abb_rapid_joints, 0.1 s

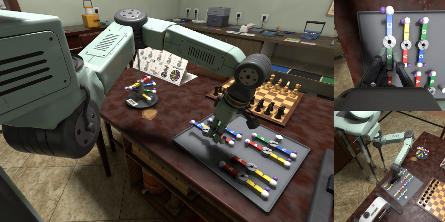R joints -22 106 94 119 81 93 14, 582 -203 63, 8 23 -97, 94 -33 0, 13. Torso joints 606. Base. Camera 107 -290 461, 72 42 -56, 51 -86 1
MoveAbsJ [-22.0,105.9,93.7,119.0,81.2,92.9,13.9], vmax, fine, tool0;
g_MoveTo 13.1;
Set_torso [605.9];
Set_base [0.0,0.0,0.0];

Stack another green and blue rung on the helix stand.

MoveAbsJ [-29.2,108.9,88.2,121.4,78.3,95.2,21.9], vmax, fine, tool0;
g_MoveTo 0.3;
Set_base [-0.2,0.1,0.0];
